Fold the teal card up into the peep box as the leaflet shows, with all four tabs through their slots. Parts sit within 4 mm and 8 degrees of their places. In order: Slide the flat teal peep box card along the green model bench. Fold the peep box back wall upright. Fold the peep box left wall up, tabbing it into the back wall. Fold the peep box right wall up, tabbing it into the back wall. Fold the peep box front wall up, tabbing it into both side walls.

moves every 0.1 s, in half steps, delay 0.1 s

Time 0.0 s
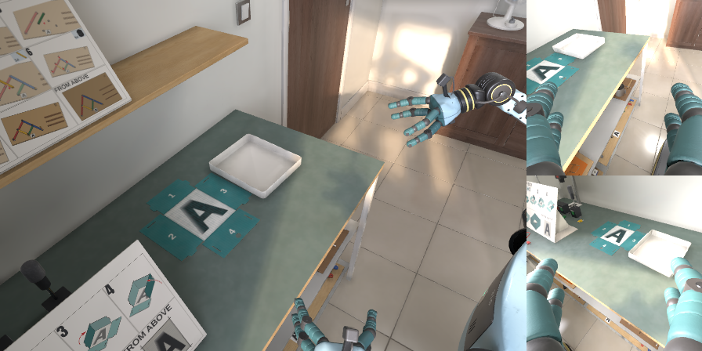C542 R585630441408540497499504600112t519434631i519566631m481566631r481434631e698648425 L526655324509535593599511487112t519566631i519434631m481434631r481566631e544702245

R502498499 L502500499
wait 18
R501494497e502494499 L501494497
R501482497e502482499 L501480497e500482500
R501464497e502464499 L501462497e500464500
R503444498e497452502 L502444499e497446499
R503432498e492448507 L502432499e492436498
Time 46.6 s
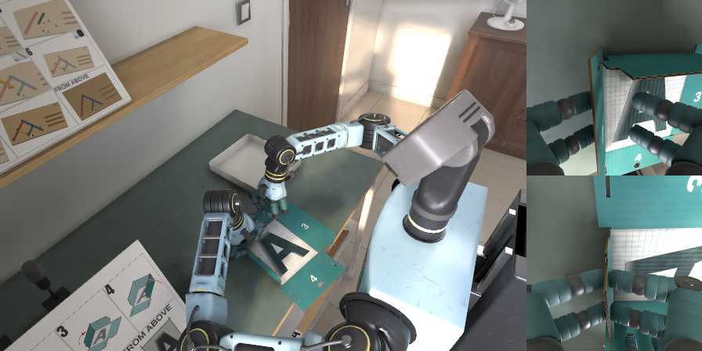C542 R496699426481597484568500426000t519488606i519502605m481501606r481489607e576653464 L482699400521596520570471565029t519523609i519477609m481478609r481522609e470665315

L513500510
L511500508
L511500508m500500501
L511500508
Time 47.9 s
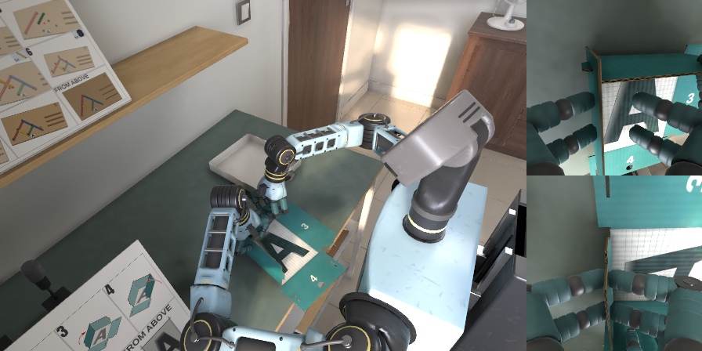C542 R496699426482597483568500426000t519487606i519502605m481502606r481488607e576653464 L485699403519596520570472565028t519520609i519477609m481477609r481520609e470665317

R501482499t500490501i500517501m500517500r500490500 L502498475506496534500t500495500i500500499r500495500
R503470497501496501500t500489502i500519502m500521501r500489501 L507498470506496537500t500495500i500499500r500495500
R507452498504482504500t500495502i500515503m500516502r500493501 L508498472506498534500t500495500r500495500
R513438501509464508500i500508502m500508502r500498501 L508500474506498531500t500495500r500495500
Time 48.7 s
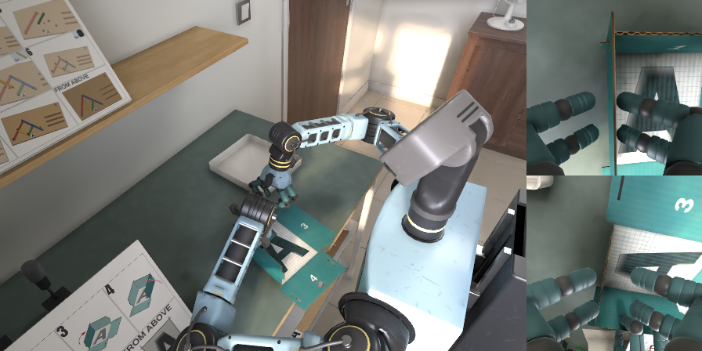C542 R501688428480597483587510452028t519477609i519522608m481522609r481477609e583648467 L486699397488596526574491566016t519508609i519476609m481477609r481509609e468664312

R592510525519412518500 Lt500499499i500502499m500503499r500499499
R589520523517410517500 Lt500498498i500507498m500507497r500496497
R577540519516410518500 Lt500499500i500505500m500505500r500498500
R564558512516410518500 Li500504501m500504501
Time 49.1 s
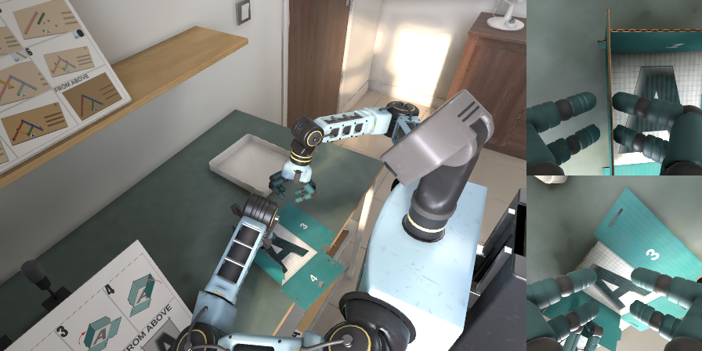C542 R516689432479596483598522500028t519478609i519522608m481522609r481477609e601644466 L486699396488596526574492566009t519505608i519480608m481481608r481505608e468663312

R550576506516412518500 Li500504501m500504501
R540580502517416517500 Li500504501m500505501
R533576501516426515500 L501502499i500505500m500505500
R528564500513442513500 L501506499i500505500m500505500e504510499
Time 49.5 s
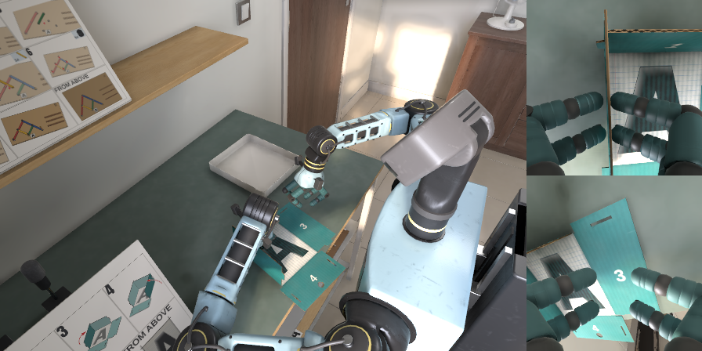C542 R524701433478596480583529547028t519478609i519522609m481522609r481477609e610643464 L486699396488596526574492566004t519504609i519484609m481486609r481504609e468663312

R521548498507464507500 L501508499i500505500m500505500
R514532500504482504500 L500508497i500505500m500499500
R507518498 Lt500499499i500501499m500501499r500499499
Lt500497498i500503497m500505497r500495497
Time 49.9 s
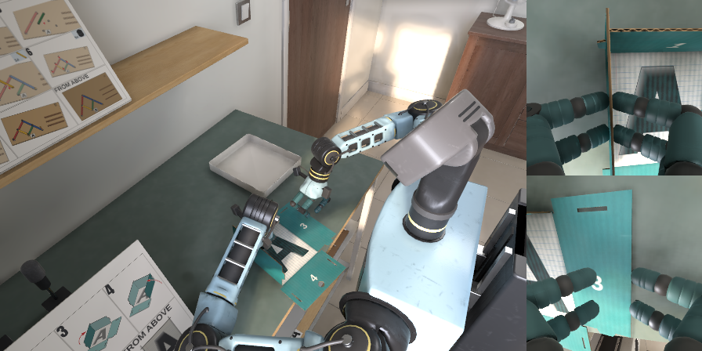C542 R527709433478595480570530565028t519478609i519522609m481522609r481477609e612643464 L486700397488596526574491566000t519504609i519489609m481489609r481505609e469665312

R501500499500500500500 L501504499t500495496i500507495m500509494r500492494
Lt500494496i500508495m500509494r500491493
hold
Lt500496497r500492494
hold
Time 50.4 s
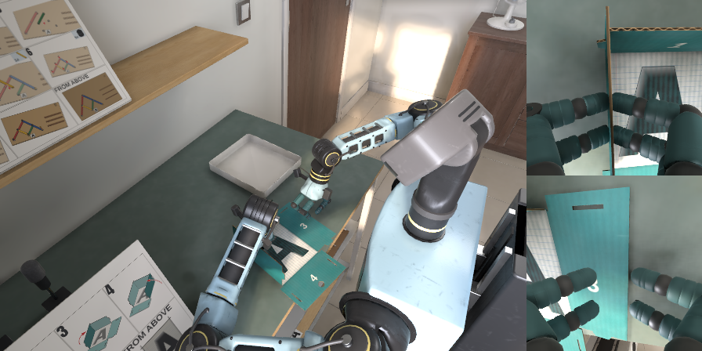C542 R527710433478595480570530565028t519478609i519522609m481522609r481477609e612643464 L486700397488596526574492566000t519502608i519490608m481490608r481503608e469665312

R500500497
hold
R500498494
hold
R500498497
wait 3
R497510500500496500500 L501506496
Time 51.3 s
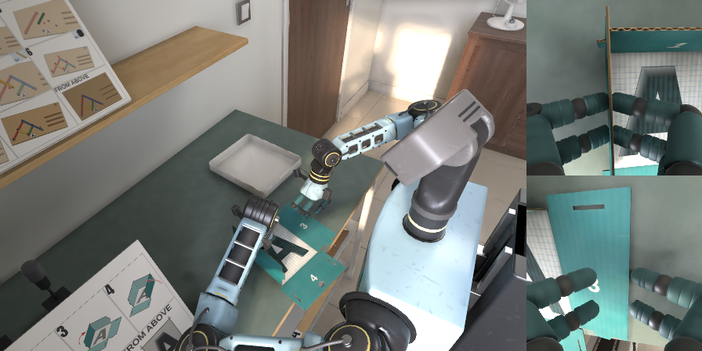C542 R527709433478595480570530565028t519478609i519522609m481522609r481477609e612643464 L486700397488596526574492566000t519502608i519490608m481490608r481503608e469665312

R493520502501494499500 L501510496
R490524499
R490522493 L501510496
R487514485
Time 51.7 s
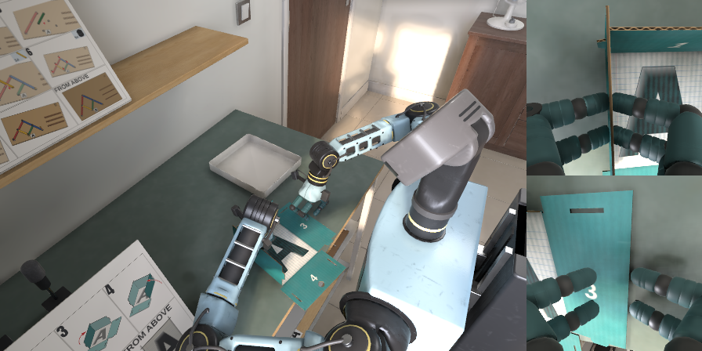C542 R526713433479596480568529567028t519478609i519522609m481522609r481477609e609646464 L486700397487596526574492566000t519502607i519490607m481490608r481503608e469665311

R484506482
R487500485
R490496490i500500501
R493486490m500499501 L501510499
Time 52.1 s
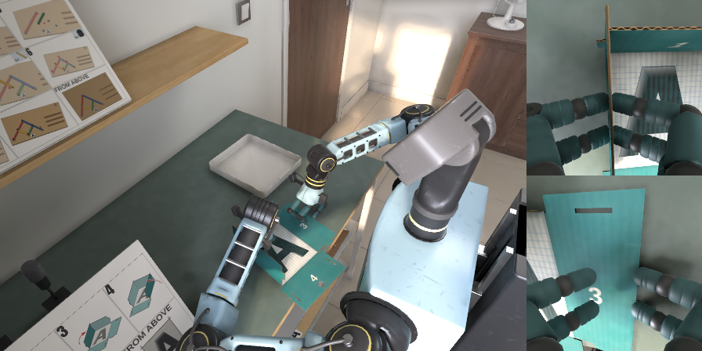C542 R524713432479596480569529567031t519478609i519524609m481525609r481477609e607647465 L486700397487596526574492566000t519502607i519490607m481490608r481503608e469665311

R494472492
R491458489m500496500
R490448487i500495499m500495499
R486446483i500494498m500494498
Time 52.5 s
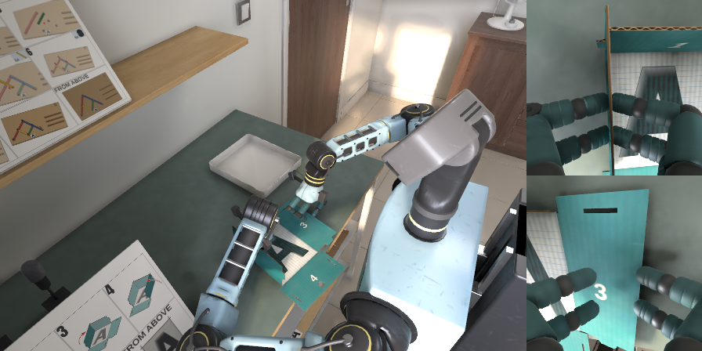C542 R523708431479596480569529567033t519478609i519526611m481527611r481477609e607646465 L486700397487596526574492567000t519502607i519490607m481490607r481503607e469665311

R481446479m500493497
R476450474i500493497m500492497
R474454472i500492497m500492497
R486462483
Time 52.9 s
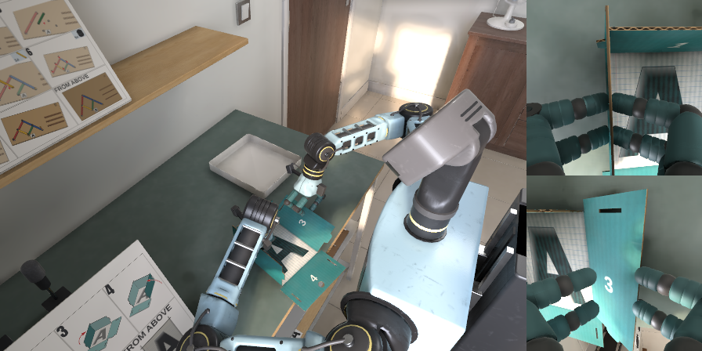C542 R521699429480596480569528567030t519478609i519524609m481524609r481477609e603646466 L486700396487596526574492567000t519502607i519490607m481490607r481503607e469665311

R501476499i500494498m500493498
R523512522
R540544539i500501500m500501500
R536548535i500503501m500504501
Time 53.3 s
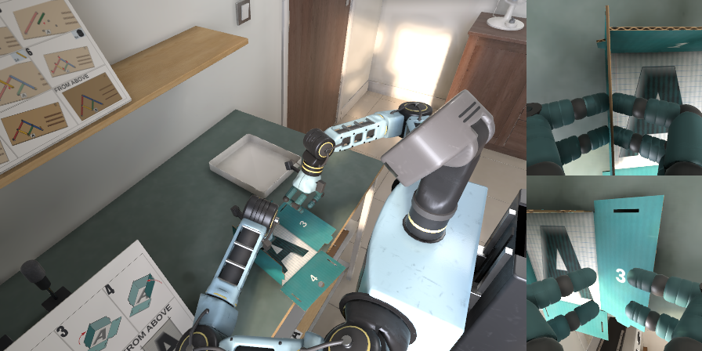C542 R523699430479596480568529567025t519478609i519519607m481518607r481477609e607645465 L486700396488596526574492567000t519502607i519490607m481490607r481503607e469665311

R524532521i500504502m500504502
R510512507
Rm500502501
hold
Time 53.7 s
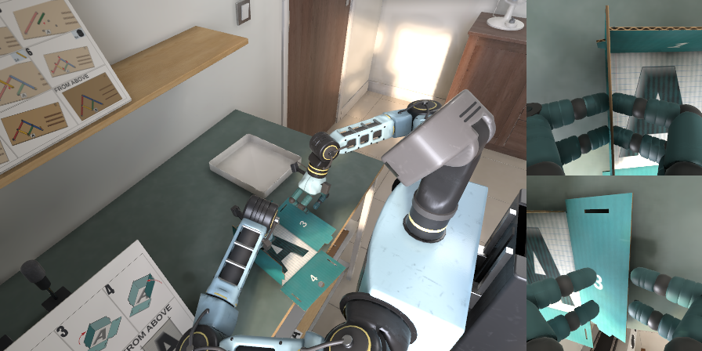C542 R525704433479596480568529567028t519478609i519522609m481522609r481477609e610643464 L486700396488596526574492567000t519502607i519490607m481490607r481503607e469665311

hold
R501528499 L501508499
R503554500
R497558494
R491540489
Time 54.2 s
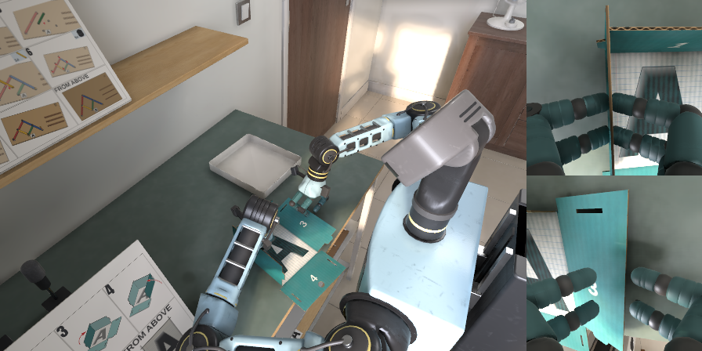C542 R526710433479596480568529567028t519478609i519522609m481523609r481477609e610645464 L486700396488596526574492566000t519502607i519490607m481490607r481503607e469665311

R486516483 Li500506497
R486498483
R484478482
R480460481
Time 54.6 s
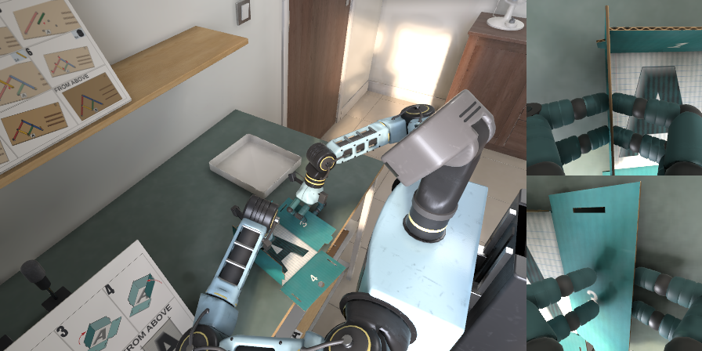C542 R523711431479596480568529567028t519478609i519522609m481523609r481477609e607647465 L486700396488596526574492566000t519502607i519490607m481490607r481503607e469665311

R477450475e470498508
R471446469
R467452465
R463460461
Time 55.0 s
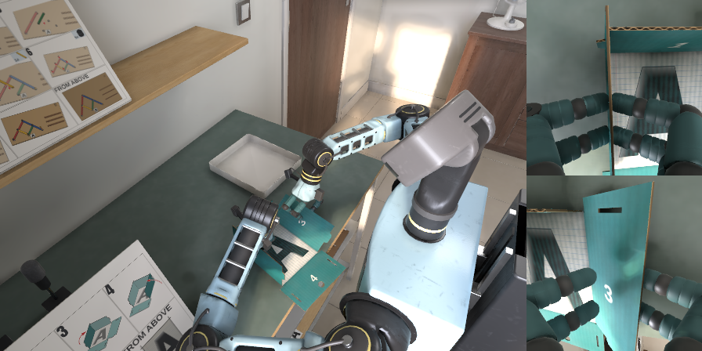C542 R519703427479596480568529567029t519478609i519523609m481523609r481477609e601648466 L486700396487596526574492566000t519502607i519490607m481490607r481503607e469665312

R463470461
R465480464m500499500
R470488468i500500499
R474494472
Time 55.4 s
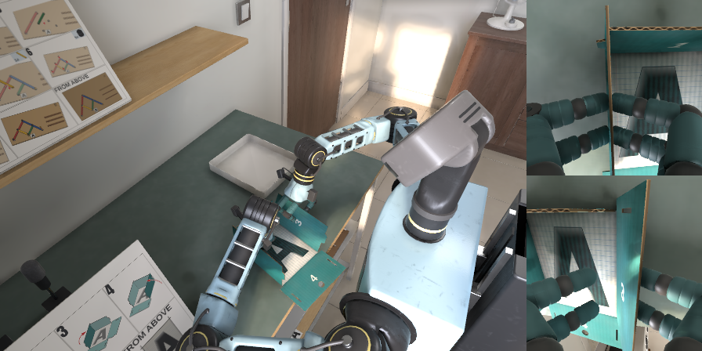C542 R513699421479596480568529567029t519478609i519523609m481523609r481477609e593650466 L486700396487596526574492566000t519502607i519490607m481490607r481503607e469665312

R477498475
R480500478i500499500
R484500482
R487500485
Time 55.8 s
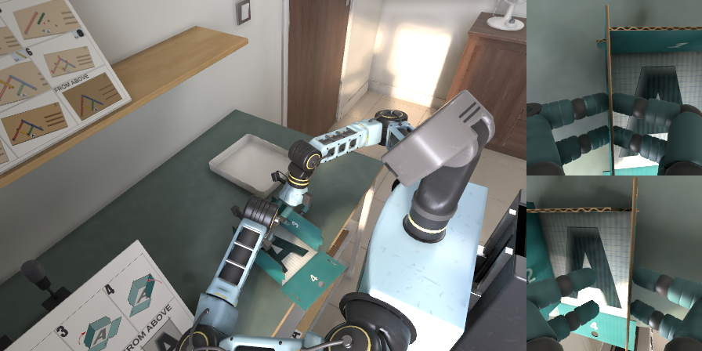C542 R510699418479596480568529567029t519478609i519523609m481523609r481477609e588652466 L486700396487596526574492566000t519502607i519490607m481490607r481503607e469665312

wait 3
Rm500499499
hold
hold
R501500501504500501500 L501502499t500498499i500503499m500504498r500496497
R504500507511500500500t500505500i500500501m500499500r500505500 L501498499t500500501i500499500m500501500r500501500
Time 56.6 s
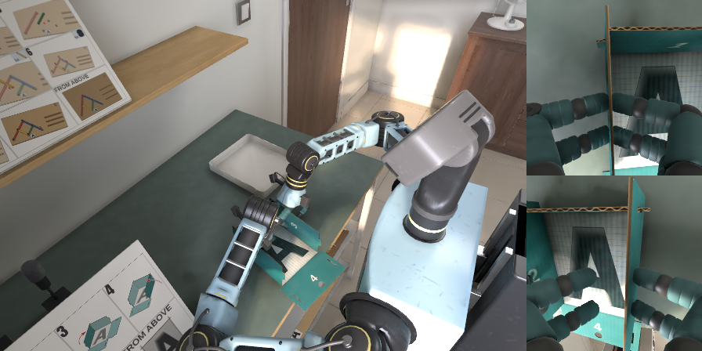C542 R509699417479596480568529567029t519478609i519523609m481523609r481477609e586652466 L486700396487596526574492566000t519502607i519490607m481490607r481503607e469665312

R502500518521500498500i500500501m500500501 L501494499t500502500i500498500m500498500r500502500
R498500528530502498500t500505500i500501500m500501500r500505500 L501488499t500504500i500496500m500496500r500504500
R492500531535502498500t500505500i500500499m500501500r500505500 L501478499t500513500i500490500m500489500r500513500
R491498530534502499500t500505500r500505500 L503466497501504501500t500522503i500478509m500478507r500524503
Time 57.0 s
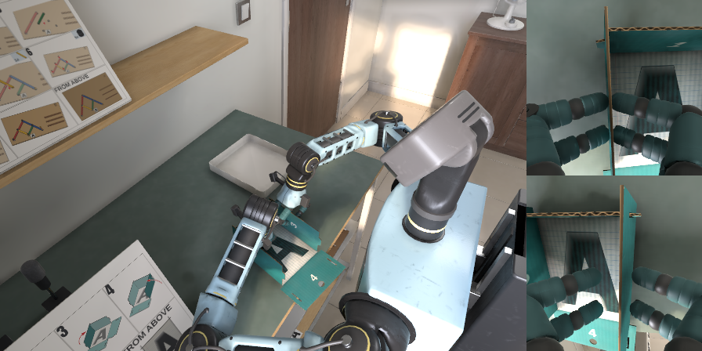C542 R509699420480597491569521569024t519483609i519523610m481523609r481482609e584652466 L486699397488596526574492566003t519506608i519486607m481487608r481506608e468664312

R492498523528502500500t500505500r500505500 L510444493497518506500t500521504i500483508m500483507r500520504
R493498516520502500500t500505500r500505500 L520428488494536509500t500513504i500493503m500492503
Rt500505500r500505500 L548440477487556513500t500505502r500505502
R499500504506500500500t500505500r500505500 L577466463485572516500r500502501e490462513
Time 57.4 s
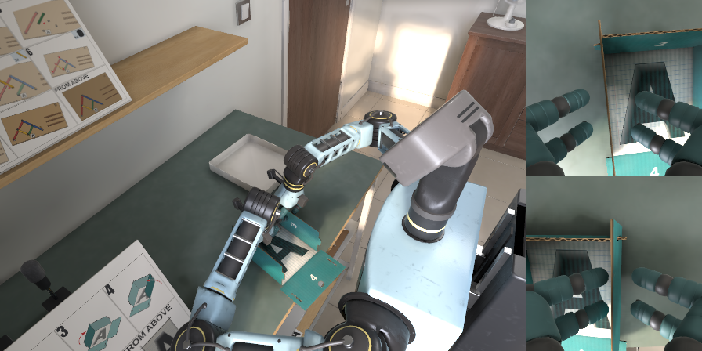C542 R507699425480598505570510571017t519489609i519523609m481523609r481488609e580652465 L488691396488596526582495558041t519528612i519471614m481471614r481527612e467659314

R500500500t500505500r500505500 L598494450482582519500e492462514
Rt500504500r500505500 L608508446482586519500
Rt500500499i500499500m500498500r500501500 L611514446481586520500e496462527
Rt500502498i500495498m500494497r500503497 L611518446481586520500e501460537
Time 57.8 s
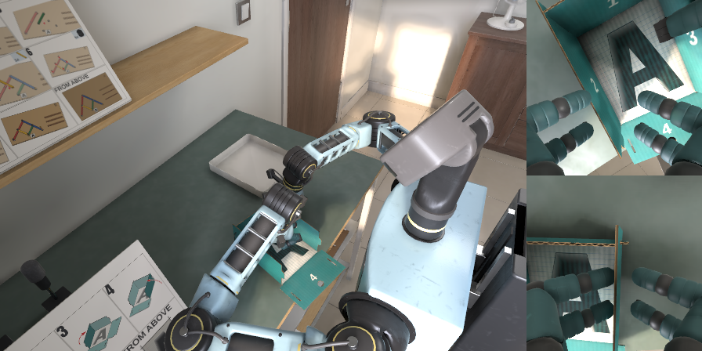C542 R507699425480598507570509571012t519495609i519523609m481523609r481494609e580652465 L503689388488597523598508517040t519528612i519472613m481472613r481528612e466654317

Rt500501500i500495500m500495500r500502500 L611522446481588520500e508466547
Rm500495500 L607532447481588520500e515480554
Ri500496501m500496501 L594552455482586519500
Ri500496501m500496501 L579572465482582519500
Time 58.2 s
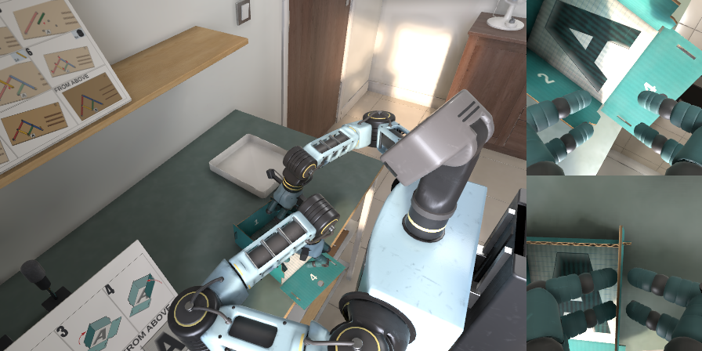C542 R507699425480598507570509571006t519495608i519518608m481518608r481495609e580652465 L520693380486597519593520468040t519528612i519472613m481472613r481528612e468649325

R500502497i500496500m500496500 L562578474483572514500
R500506497i500495500m500495500 L546574481486556512500
R501508499i500495500m500495500 L532556487492536506500
R501506499i500495500m500495500 L521540490497518503500
